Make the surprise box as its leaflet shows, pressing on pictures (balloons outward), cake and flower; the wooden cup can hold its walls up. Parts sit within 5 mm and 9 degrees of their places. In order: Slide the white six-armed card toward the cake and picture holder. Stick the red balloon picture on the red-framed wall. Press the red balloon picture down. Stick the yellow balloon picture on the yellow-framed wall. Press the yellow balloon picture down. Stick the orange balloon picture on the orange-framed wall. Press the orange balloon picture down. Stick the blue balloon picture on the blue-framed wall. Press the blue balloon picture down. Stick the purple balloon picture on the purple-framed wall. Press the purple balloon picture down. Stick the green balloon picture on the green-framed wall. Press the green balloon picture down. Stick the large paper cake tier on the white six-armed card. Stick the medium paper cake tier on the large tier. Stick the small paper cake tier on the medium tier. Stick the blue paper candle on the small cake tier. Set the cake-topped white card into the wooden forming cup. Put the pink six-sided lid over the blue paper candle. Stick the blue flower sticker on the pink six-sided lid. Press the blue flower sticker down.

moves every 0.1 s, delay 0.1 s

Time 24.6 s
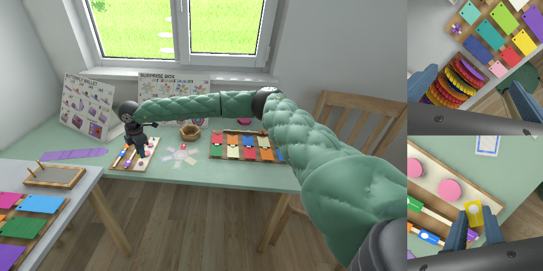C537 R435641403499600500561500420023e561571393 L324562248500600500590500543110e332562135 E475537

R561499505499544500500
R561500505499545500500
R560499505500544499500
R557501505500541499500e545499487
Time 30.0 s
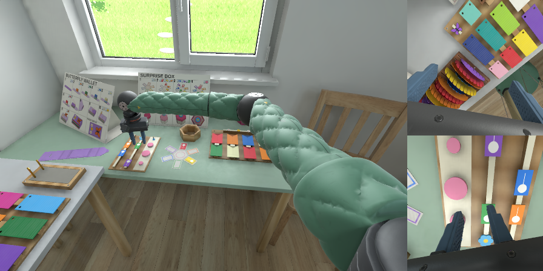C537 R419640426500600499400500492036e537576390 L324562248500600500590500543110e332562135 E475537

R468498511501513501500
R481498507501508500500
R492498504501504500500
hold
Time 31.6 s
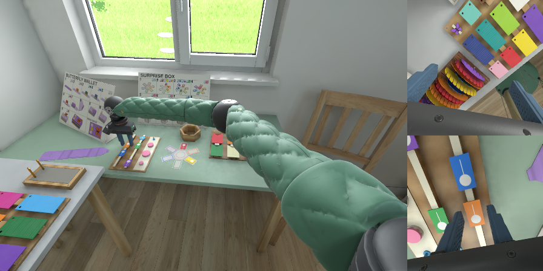C537 R406649430500600500400500510036e525580387 L325562248500600500590500543110e332562135 E475537

R501498500
R501497500
R501493499500500500494
R502487499
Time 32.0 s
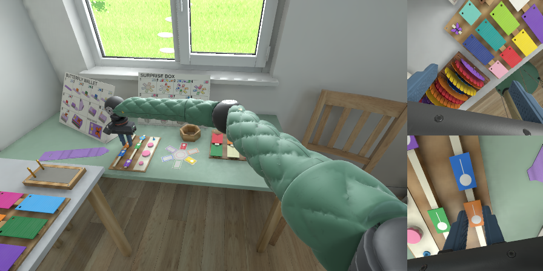C537 R406649430500600500400500510023e525580387 L325562248500600500590500543110e332562135 E475537

R508482499500502500500
R517480498500506500500
R533485497500512500500
R546492496500517500500
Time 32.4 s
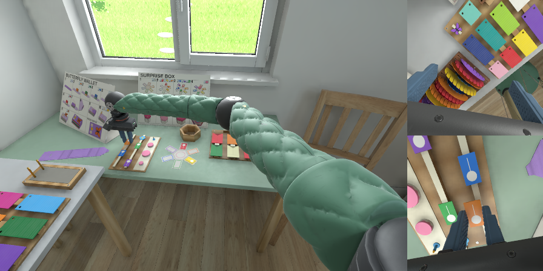C537 R409643430500600500401500514023e530577389 L325562248500600500590500543110e333562135 E475537

R555497496499520500500
R560498495499522500500
R562499495499523500500
R561499495499522500500
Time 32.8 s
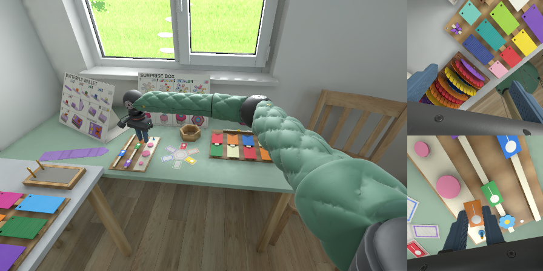C537 R431641428500600501409499542023e553578391 L324562248500600500590500543110e332562135 E475537

R562500495499523500500
R560500494499523500500
R561499495499523500500
R561500495500522500500e550498489
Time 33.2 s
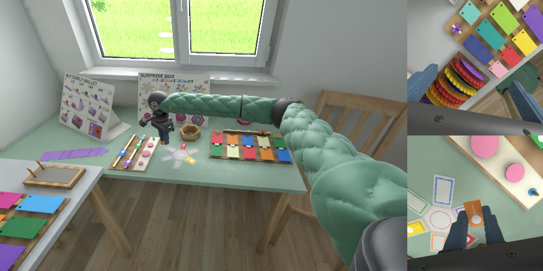C537 R457641426499600500429499570023e579579389 L324562248500600500590500543110e332562135 E475537

R558503495500521499500
R551505495499519500500
R537508497499513500500
R524510499500508500500
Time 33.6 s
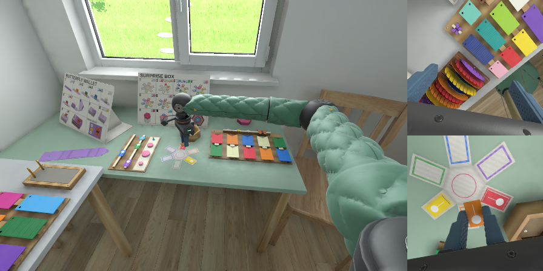C537 R481643425499600500454499589023e601578384 L324562248500600500590500543110e331562135 E475537

R510509499500504499500
R503506499
hold
hold
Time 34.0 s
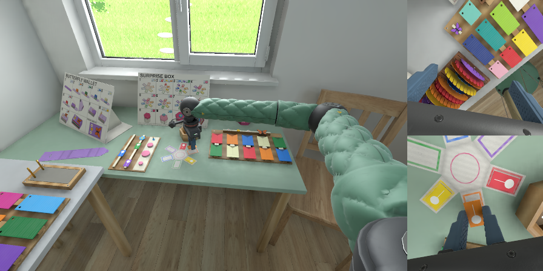C537 R487647424500600500461500592023e606580382 L323562248500600500590500543110e331562135 E475537

hold
R502503500500500501500
R502507500
R502509500
